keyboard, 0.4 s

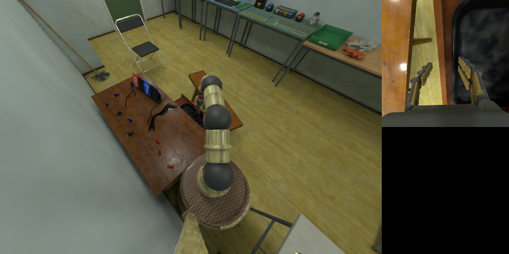R 103 1040 804, 0 100 -1, -75 0 -66, 74. Base. Camera 1074, 0 86 50, 100 0 0

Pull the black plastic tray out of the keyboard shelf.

> d25 w22
